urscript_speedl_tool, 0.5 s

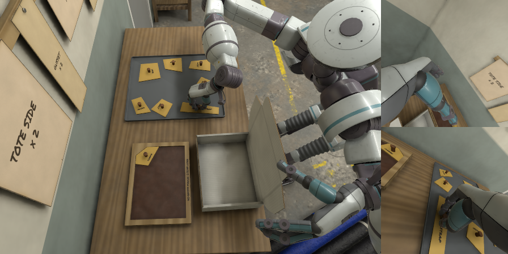R 29 945 650, 1 100 1, -95 1 30, 7, tips 21 40 153, 34 68 155, 9 68 154. L 184 550 133, -83 33 45, 43 -15 89, 119, tips 21 13 152, 30 -130 154, 6 -130 154. Base. Camera 1834, -1 87 49, 100 1 0

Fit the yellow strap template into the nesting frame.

speedl(in_tool([-0.001, 0.000, -0.088, 0.00, 0.00, 0.00]), a=5) # right
rq_move(255) # right
set_thumb([-0.001, 0.001, -0.001]) # right
set_index([0.000, 0.000, 0.000]) # right
set_middle([0.000, 0.000, 0.000]) # right
speedl(in_tool([0.000, 0.000, 0.000, 0.00, 0.00, 0.00]), a=5) # left
rq_move(0) # left
set_thumb([0.000, 0.000, 0.000]) # left
set_index([0.000, 0.000, 0.000]) # left
set_middle([0.000, 0.000, 0.000]) # left
set_base([0.000, 0.000, 0.000])
